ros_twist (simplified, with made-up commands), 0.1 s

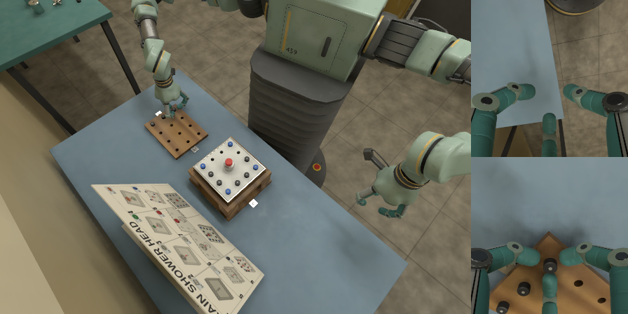R 324 -390 14, 0 0 -100, 5 100 0, 26, tips 0 -21 133, 18 10 133, -18 11 132. L 370 344 170, 0 0 -100, -100 -7 0, 39, tips 0 27 146, 24 -14 147, -24 -14 147. Base. Camera 744 160 818, -40 -26 -88, -52 85 -1

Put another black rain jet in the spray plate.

right_twist: {linear: {x: 0.000, y: 0.000, z: 0.000}, angular: {x: 0.00, y: 0.00, z: 0.00}}
right_gripper: {position: 0.020}
right_thumb: {thumb_x: 0.000, thumb_y: 0.049, thumb_z: 0.000}
right_index: {index_x: -0.042, index_y: -0.033, index_z: -0.002}
right_middle: {middle_x: 0.041, middle_y: -0.031, middle_z: 0.001}
left_twist: {linear: {x: 0.000, y: 0.000, z: 0.000}, angular: {x: 0.00, y: 0.00, z: 0.00}}
left_gripper: {position: 0.040}
left_thumb: {thumb_x: 0.000, thumb_y: 0.000, thumb_z: 0.000}
left_index: {index_x: 0.000, index_y: 0.000, index_z: 0.000}
left_middle: {middle_x: 0.000, middle_y: 0.000, middle_z: 0.000}
cmd_vel: {linear: {x: 0.000, y: 0.000}, angular: {z: 0.00}}
